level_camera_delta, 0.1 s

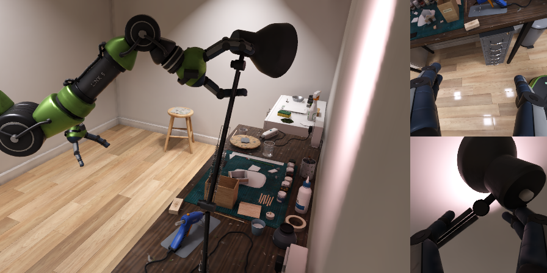R 96 141 691, 100 1 -2, 0 -98 -18, 86, tips 0 -53 146, 12 51 147, -12 50 147. L -458 655 1215, 68 71 -19, -50 25 -83, 126, tips 0 75 145, 12 -74 147, -12 -74 147. Camera 1601, 2 41 91, 100 -6 0

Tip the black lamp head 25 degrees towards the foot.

R503500505489500505498t500502500i500499500m500501500 L500500500500500500500
